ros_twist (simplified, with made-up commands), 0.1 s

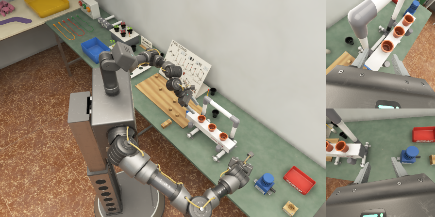R 673 -223 1016, 48 53 -70, 74 -67 0, 60. L 505 189 1023, 59 -35 -73, -51 -86 0, 66. Base. Camera 149 -856 2294, 10 64 -76, 99 -15 0

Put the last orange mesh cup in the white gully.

right_twist: {linear: {x: 0.000, y: 0.000, z: 0.000}, angular: {x: 0.00, y: 0.00, z: 0.00}}
right_gripper: {position: 0.060}
left_twist: {linear: {x: -0.044, y: 0.070, z: 0.010}, angular: {x: 0.00, y: 0.00, z: 0.00}}
left_gripper: {position: 0.066}
cmd_vel: {linear: {x: 0.000, y: 0.000}, angular: {z: 0.00}}
